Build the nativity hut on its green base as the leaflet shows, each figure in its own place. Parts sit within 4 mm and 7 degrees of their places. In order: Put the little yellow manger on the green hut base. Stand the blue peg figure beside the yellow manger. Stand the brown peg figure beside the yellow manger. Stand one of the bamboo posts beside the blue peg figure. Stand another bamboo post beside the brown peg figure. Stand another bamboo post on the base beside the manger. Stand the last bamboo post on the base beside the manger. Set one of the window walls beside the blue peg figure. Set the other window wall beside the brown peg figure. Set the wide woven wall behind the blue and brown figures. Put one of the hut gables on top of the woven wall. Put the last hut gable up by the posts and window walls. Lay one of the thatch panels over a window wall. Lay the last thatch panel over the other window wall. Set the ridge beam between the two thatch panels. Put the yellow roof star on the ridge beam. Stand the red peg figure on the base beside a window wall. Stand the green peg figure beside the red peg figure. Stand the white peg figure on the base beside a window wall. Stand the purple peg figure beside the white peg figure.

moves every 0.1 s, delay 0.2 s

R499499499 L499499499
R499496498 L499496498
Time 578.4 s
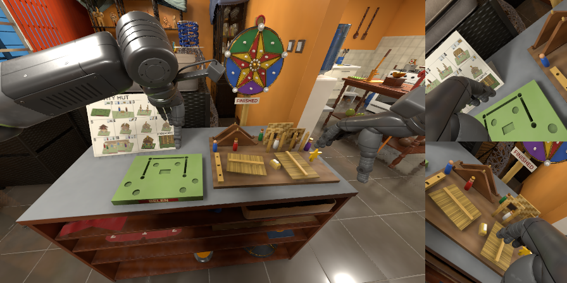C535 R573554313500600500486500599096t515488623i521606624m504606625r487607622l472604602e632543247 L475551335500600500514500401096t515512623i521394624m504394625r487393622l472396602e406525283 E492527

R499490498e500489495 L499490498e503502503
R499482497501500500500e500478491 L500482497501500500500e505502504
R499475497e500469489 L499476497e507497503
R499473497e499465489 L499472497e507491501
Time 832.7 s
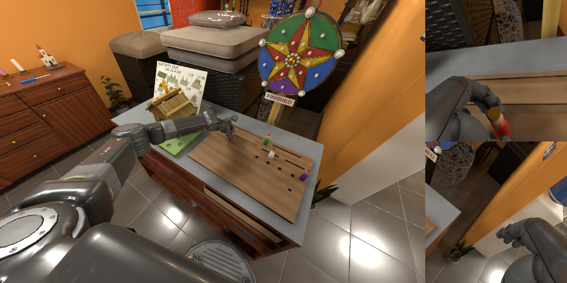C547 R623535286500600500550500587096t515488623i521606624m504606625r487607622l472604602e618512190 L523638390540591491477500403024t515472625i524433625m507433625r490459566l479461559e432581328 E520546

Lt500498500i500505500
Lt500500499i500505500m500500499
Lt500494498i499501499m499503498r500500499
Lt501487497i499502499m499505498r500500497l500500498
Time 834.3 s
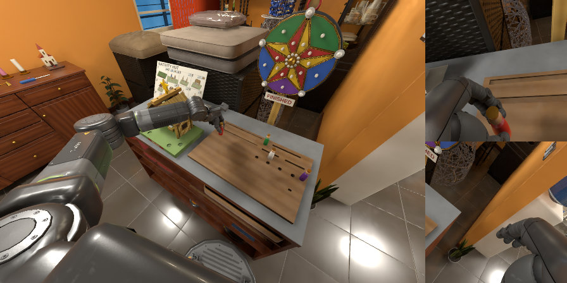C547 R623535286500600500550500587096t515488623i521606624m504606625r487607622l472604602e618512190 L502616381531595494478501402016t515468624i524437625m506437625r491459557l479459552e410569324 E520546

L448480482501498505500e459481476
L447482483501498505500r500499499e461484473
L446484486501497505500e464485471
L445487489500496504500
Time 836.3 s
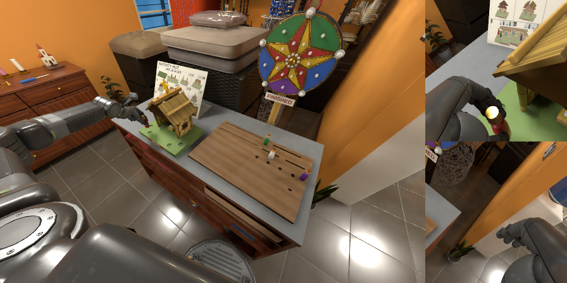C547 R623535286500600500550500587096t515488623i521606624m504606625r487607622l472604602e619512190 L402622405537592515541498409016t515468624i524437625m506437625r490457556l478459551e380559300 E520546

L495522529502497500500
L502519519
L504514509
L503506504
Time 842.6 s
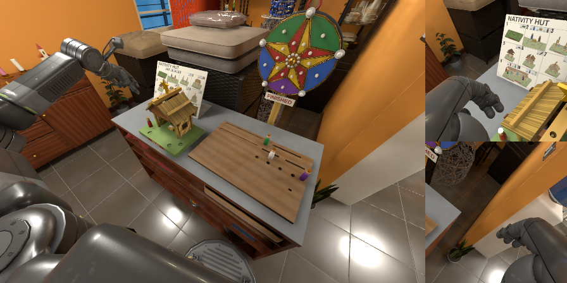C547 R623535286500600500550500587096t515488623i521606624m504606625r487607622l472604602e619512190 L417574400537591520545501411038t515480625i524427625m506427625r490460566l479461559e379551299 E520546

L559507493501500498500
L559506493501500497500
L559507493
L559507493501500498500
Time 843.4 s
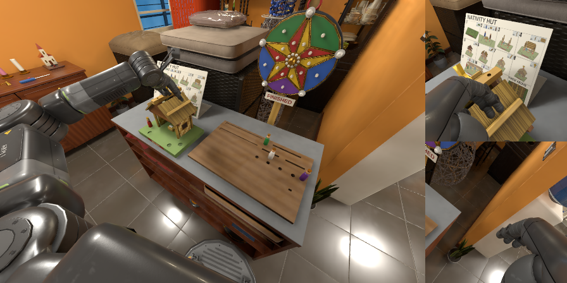C547 R623535286500600500550500587096t515488623i521606624m504606625r487607622l472604602e619512190 L466580394542588522545501411038t515480625i524427625m506427625r490460566l479461559e394553315 E520546

L558507493500500497500e537505524
L558506493501500497500e538504522
L558506493
L558507492501500498500
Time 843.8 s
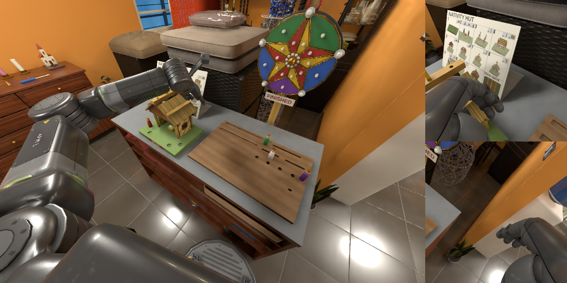C547 R623535286500600500550500587096t515488623i521606624m504606625r487607622l472604602e618512190 L490583392545586523545500411038t515480625i524427625m506427625r490460566l479461559e408554325 E520546

L558507492
L557507492501500498500e548502514
L557506493501500498500
L557505493501500497500
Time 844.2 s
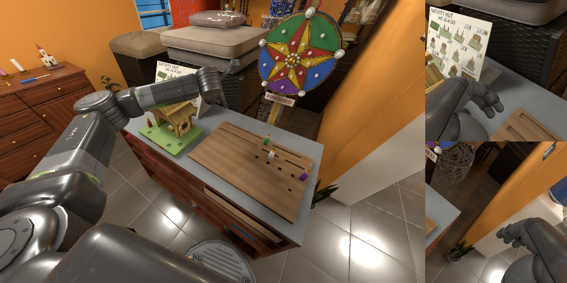C547 R623535286500600500550500587096t515488623i521606624m504606625r487607622l472604602e618512190 L514586388547585524545500411038t515480625i524427625m506427625r490460566l479461559e427556332 E520546

L557506492501500497500
L556507492e553502501
L555508492501500498500e551503497
L553512493502500498500e551504494
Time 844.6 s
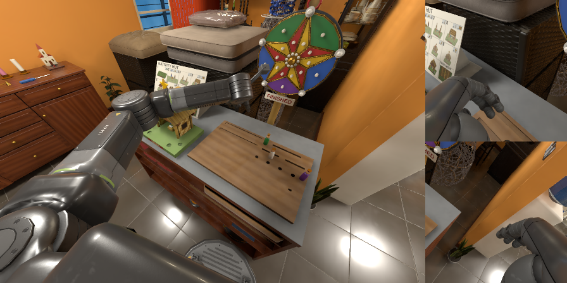C547 R623535286500600500550500587096t515488623i521606624m504606625r487607622l472604602e618512190 L538589386549584525545500411038t515480625i524427625m506427625r490460566l479461559e449557334 E520546

L549519493501500498500
L542525494501500498500
L536531495
L527537496501500498500
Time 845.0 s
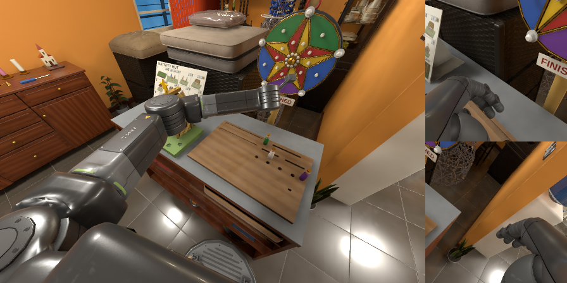C547 R623535286500600500550500587096t515488623i521606624m504606625r487607622l472604602e618511190 L558596383551582526545500411038t515480625i524427625m506427625r490460566l479461559e468561331 E520546

L519540497
L512541498e517519488
L507540498e514517489
L502533499e509514492
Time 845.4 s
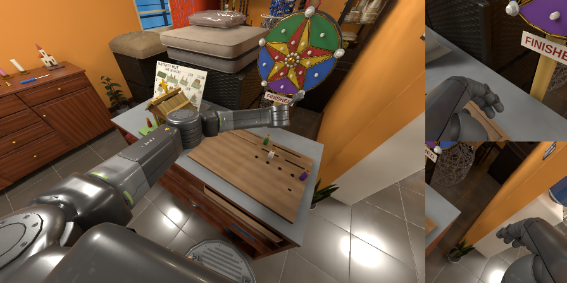C547 R623535286500600500550500587096t515488623i521606624m504606625r487607622l472604602e618511190 L568613382552581526545500411038t515480625i524427625m506427625r490460566l479461559e478569326 E520546

L499524499
L499512499
L499503499
hold
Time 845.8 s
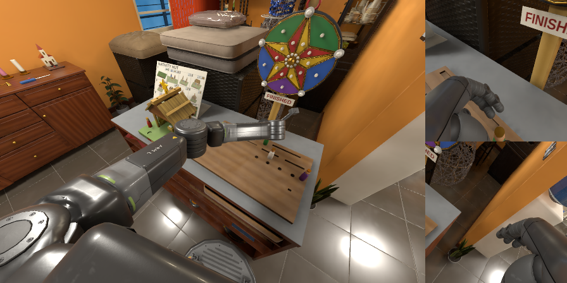C547 R623535286500600500550500587096t515488623i521606624m504606625r487607622l472604602e618511190 L569624382552581526545500411038t515480625i524427625m506427625r490460566l479461559e480574323 E520546

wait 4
L497498500
hold
hold
hold
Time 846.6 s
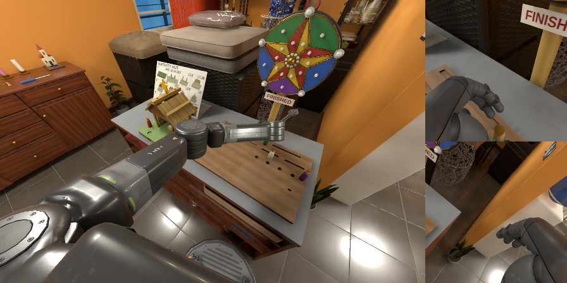C547 R623535286500600500550500587096t515488623i521606624m504606625r487607622l472604602e618511190 L569624382552581526545500411038t515480625i524427625m506427625r490460566l479461559e480574323 E520546

L499506499
L500514499
L500523499
L499525499
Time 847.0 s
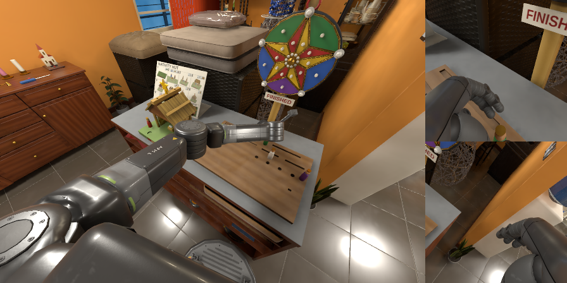C547 R623535286500600500550500587096t515488623i521606624m504606625r487607622l472604602e618511190 L569627382552581526545500411038t515480625i524427625m506427625r490460566l479461559e481576323 E520546

L499524499
L499518499
L498510499
hold
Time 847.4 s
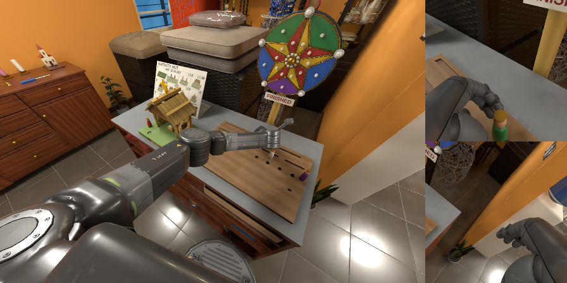C547 R623535286500600500550500587096t515488623i521606624m504606625r487607622l472604602e618511190 L569637382552581526545500411038t515480625i524427625m506427625r490460566l479461559e483581319 E520546

hold
L499499500
hold
hold
Lt500494500i500504500m500505500
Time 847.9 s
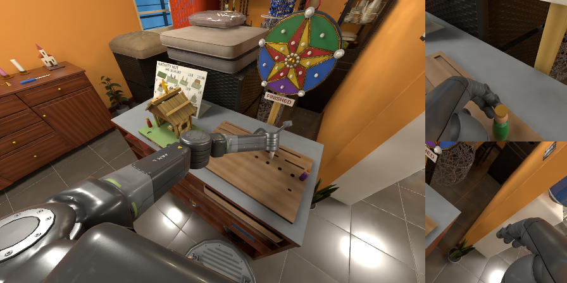C547 R623535286500600500550500587096t515488623i521606624m504606625r487607622l472604602e618511190 L569638382552581526545500411038t515480625i524427625m506427625r490460566l479461559e483581319 E520546

hold
Lt500494500i500504500m500505500
Lt500495500i500504500m500505500
Lt500495500i500504500m500505500
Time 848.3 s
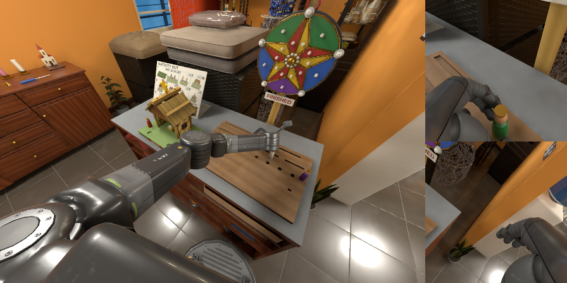C547 R623535286500600500550500587096t515488623i521606624m504606625r487607622l472604602e618511190 L569638382552581526545500411028t515474625i524431625m506431625r490460566l479461559e483581319 E520546

Lt500495500i500504500m500505500
Lt500495500i500504500m500505500
Lt499500499i500504500m500500499
Li500504500m500499499
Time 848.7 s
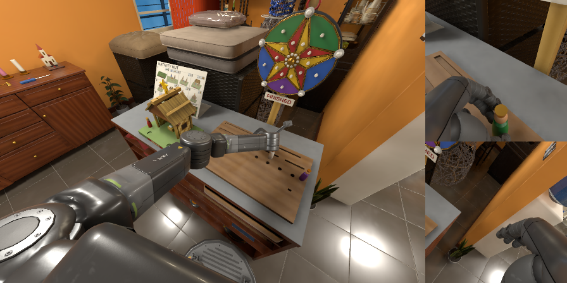C547 R623535286500600500550500587096t515488623i521606624m504606625r487607622l472604602e618511190 L569638382552581526545500411019t516470625i524436625m506436626r490460566l479461559e483581319 E520546

Lt500495499i499500500m500503499
Lt501488498i499502499m500506499r500500498l500500499
Lr500500497l500500497
L497495499t501488497i499504499m500506498r500500497l501500497
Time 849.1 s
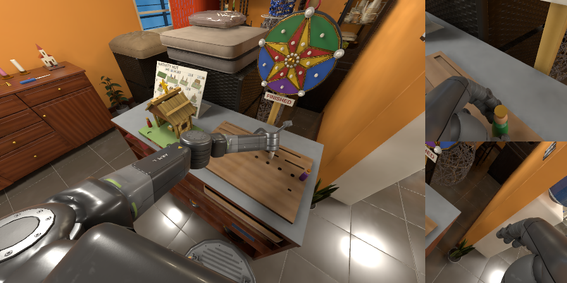C547 R623535286500600500550500587096t515488623i521606624m504606625r487607622l472604602e618511190 L569638382552581526545500411018t515469625i524437625m506436625r490460566l479461559e483581319 E520546

L493489499i499505498m500507497r500500497e492492508
L482485498501498500500t501488496r500500497l501499497
L464485497501496502500r500500497
L451488494500495503500t501487496i499505499m500508497r500500497l500500498
